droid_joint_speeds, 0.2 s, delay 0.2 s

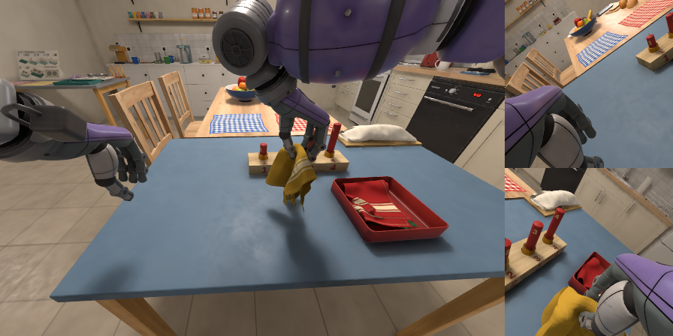R joints 162 18 -107 91 -82 115 -37, 545 -111 153, 1 0 -100, 18 -98 1, 0, tips 16 42 122, 22 56 125, 4 56 125, -13 52 122. L joints 148 66 -81 138 74 -89 71, 473 189 143, 9 0 -100, -100 -1 -9, 25, tips 15 -27 124, 21 -67 125, 4 -67 125, -12 -67 122. Torso joints 201. Base. Camera 235 -4 336, 82 -4 -57, -5 -100 0

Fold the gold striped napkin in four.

[-0.02, 0.02, -0.02, -0.08, 0.03, 0.07, -0.13, 1.00, 0.000, 0.000, 0.000, 0.000, 0.000, 0.000, 0.000, 0.000, 0.000, 0.000, 0.000, 0.000, 0.00, 0.00, 0.00, 0.00, 0.00, 0.00, 0.00, 0.73, 0.000, 0.000, 0.000, 0.000, 0.000, 0.000, 0.000, 0.000, 0.000, 0.000, 0.000, 0.000, 0.000, 0.000, 0.000, 0.00]
